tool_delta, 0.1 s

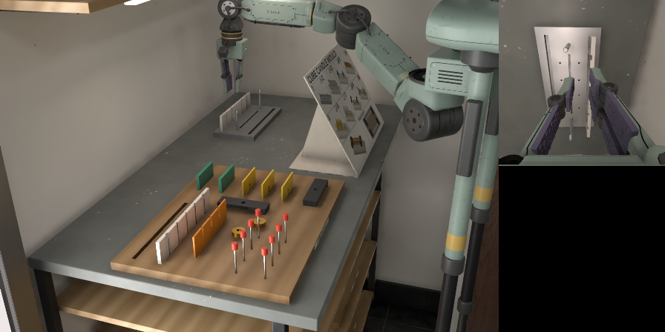R -69 541 1768, -3 100 2, -94 -3 35, 20. Base. Camera 690, -1 42 91, 100 3 0

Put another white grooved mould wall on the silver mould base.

R509497486500500500500 B500500500
